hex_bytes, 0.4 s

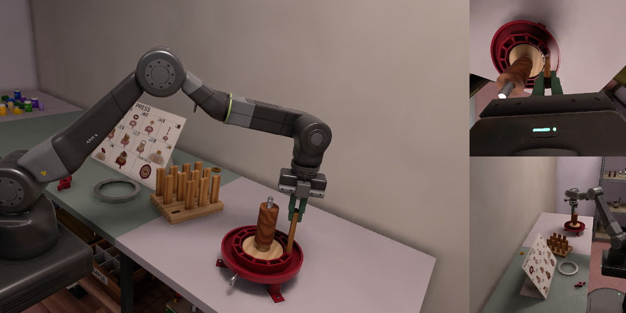R 206 453 753, 0 100 0, 99 0 -12, 11. Base. Camera 643, 4 38 93, 99 -11 0

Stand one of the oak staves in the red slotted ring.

8047FB8E7800800800FFF800800800
